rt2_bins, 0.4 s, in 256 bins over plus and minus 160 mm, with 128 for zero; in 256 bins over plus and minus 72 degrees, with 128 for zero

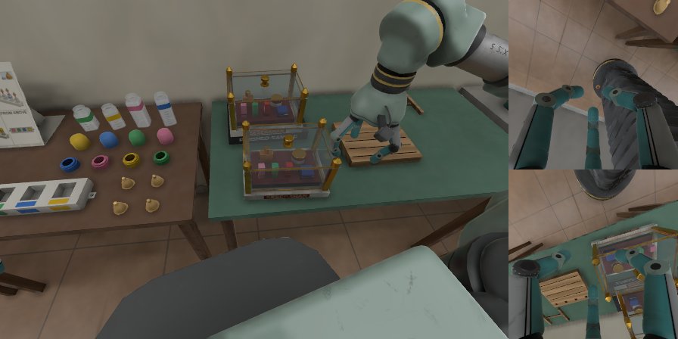R 336 -355 285, 0 0 -100, 90 43 0, 74, tips 0 -45 147, 39 22 147, -39 22 147. L 299 344 273, 0 0 -100, 67 -74 0, 34, tips 0 25 146, 21 -13 147, -22 -13 147. Base. Camera 93 -26 637, 58 -21 -79, -34 -94 0

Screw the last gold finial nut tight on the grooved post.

1 128 128 128 128 128 128 122 128 128 128 128 128 128 128 128 128 128 128 128 128 128 128 194 128 128 128 128 128 128 128 128 128 128 128 128
